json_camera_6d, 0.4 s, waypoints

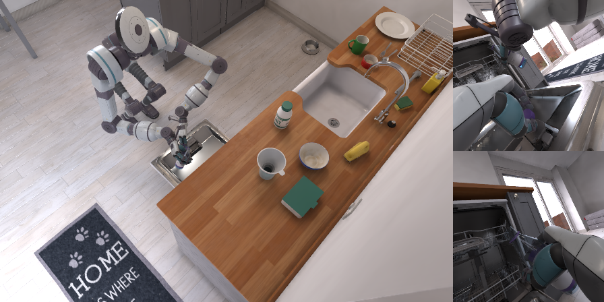R -248 59 2081, 79 60 13, -24 49 -84, 11, tips 21 41 151, 30 80 153, 6 67 152. L -325 -42 2356, 5 87 50, -19 -48 86, 21, tips 24 -35 154, 30 -77 155, 6 -76 155. Base. Camera 2147, 5 -48 -87
{"right": {"position": [-0.248, 0.059, 2.081], "rotation": [0.571, -0.625, -0.532, -0.239, 0.493, -0.836], "gripper": 0.011, "thumb": [0.021, 0.041, 0.151], "index": [0.030, 0.080, 0.153], "middle": [0.006, 0.067, 0.152]}, "left": {"position": [-0.325, -0.042, 2.356], "rotation": [-0.981, 0.139, -0.137, -0.188, -0.481, 0.856], "gripper": 0.021, "thumb": [0.024, -0.035, 0.154], "index": [0.030, -0.077, 0.155], "middle": [0.006, -0.076, 0.155]}, "base": [0.000, 0.000, 0.000]}

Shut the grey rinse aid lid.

{"right": {"position": [-0.248, 0.059, 2.081], "rotation": [0.573, -0.625, -0.531, -0.238, 0.493, -0.837], "gripper": 0.000, "thumb": [0.024, 0.061, 0.146], "index": [0.030, 0.069, 0.151], "middle": [0.006, 0.063, 0.151]}, "left": {"position": [-0.328, -0.037, 2.371], "rotation": [-0.981, 0.139, -0.138, -0.187, -0.464, 0.866], "gripper": 0.006, "thumb": [0.024, -0.045, 0.151], "index": [0.030, -0.069, 0.153], "middle": [0.006, -0.072, 0.153]}, "base": [0.000, 0.000, 0.000]}
